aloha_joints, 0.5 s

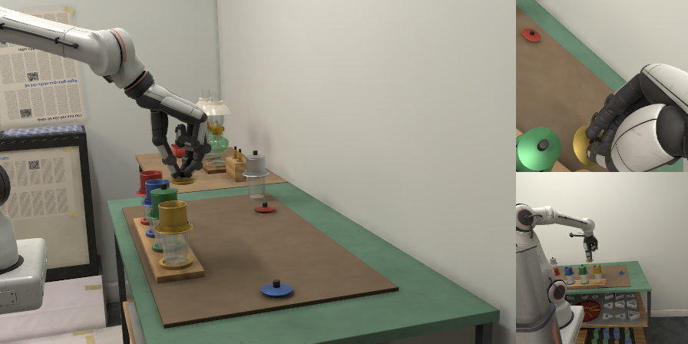R joints 27 -18 122 16 55 -67, 507 -113 1002, 2 1 -100, 99 16 2, 2, tips 21 54 177, 34 77 179, 9 77 178, -15 59 82, -31 59 74. Torso joints 379. Base. Camera 307 -1441 1270, 26 94 -21, 96 -28 -3
[0.478, -0.306, 2.129, 0.285, 0.956, -1.163, 0.02, 0.021, 0.054, 0.177, 0.034, 0.077, 0.179, 0.009, 0.077, 0.178, -0.015, 0.059, 0.082, -0.031, 0.059, 0.074, 0.379, 0.000, 0.000, 0.000]

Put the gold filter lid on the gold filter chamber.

[0.663, -0.290, 2.162, 0.351, 1.013, -1.379, 0.00, 0.022, 0.061, 0.175, 0.033, 0.073, 0.177, 0.009, 0.076, 0.176, -0.015, 0.060, 0.082, -0.030, 0.058, 0.074, 0.379, 0.000, 0.000, 0.000]
